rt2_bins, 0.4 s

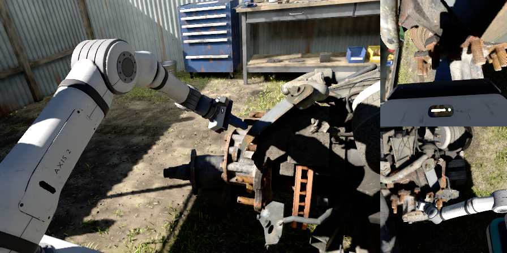R 244 760 743, 69 40 -60, 0 -83 -56, 0. Camera 412 -46 1187, -37 81 -46, 93 36 -11

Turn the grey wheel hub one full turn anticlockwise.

0 128 144 129 126 129 128 255
